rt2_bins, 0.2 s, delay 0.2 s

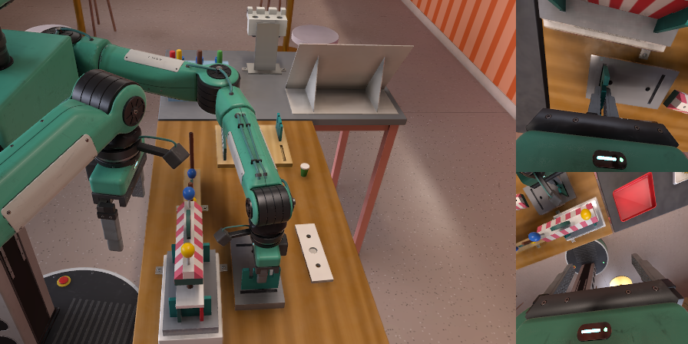R 392 -275 357, 0 0 -100, 0 -100 0, 110. L 616 -146 80, 0 0 -100, -19 98 0, 6. Base. Camera 604 -783 890, -2 77 -63, 99 8 7

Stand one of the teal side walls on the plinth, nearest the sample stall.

0 128 128 128 128 128 128 0 127 127 125 128 128 126 255 128 128 128
